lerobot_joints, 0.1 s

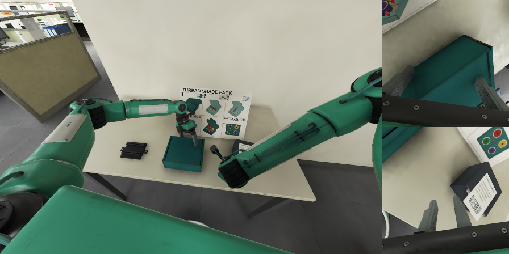R joints 105 13 -131 133 46 -79 70, 448 -83 108, 58 -9 -81, 70 -45 55, 28. L joints 76 37 -95 87 108 -74 12, 565 139 61, -32 -34 -88, -45 -77 46, 110. Torso joints 658. Base. Head 14 46. Camera 132 21 649, 67 17 -72, 24 -97 0
{"right_j1.pos": 104.8, "right_j2.pos": 13.2, "right_j3.pos": -131.3, "right_j4.pos": 133.1, "right_j5.pos": 45.7, "right_j6.pos": -79.0, "right_j7.pos": 70.4, "right_grip.pos": 25, "left_j1.pos": 76.4, "left_j2.pos": 37.2, "left_j3.pos": -95.1, "left_j4.pos": 87.1, "left_j5.pos": 108.2, "left_j6.pos": -74.3, "left_j7.pos": 12.3, "left_grip.pos": 100, "t1.pos": 657.6, "forward.pos": 0.0, "left.pos": 0.0, "turn_left.pos": 0.0, "pan.pos": 14.0, "tilt.pos": 46.1}

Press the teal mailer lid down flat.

{"right_j1.pos": 103.2, "right_j2.pos": 19.1, "right_j3.pos": -133.3, "right_j4.pos": 134.9, "right_j5.pos": 38.1, "right_j6.pos": -81.2, "right_j7.pos": 60.2, "right_grip.pos": 25, "left_j1.pos": 76.7, "left_j2.pos": 37.0, "left_j3.pos": -95.7, "left_j4.pos": 87.2, "left_j5.pos": 107.1, "left_j6.pos": -74.2, "left_j7.pos": 13.5, "left_grip.pos": 100, "t1.pos": 656.1, "forward.pos": -0.1, "left.pos": 0.2, "turn_left.pos": 0.0, "pan.pos": 14.0, "tilt.pos": 46.1}
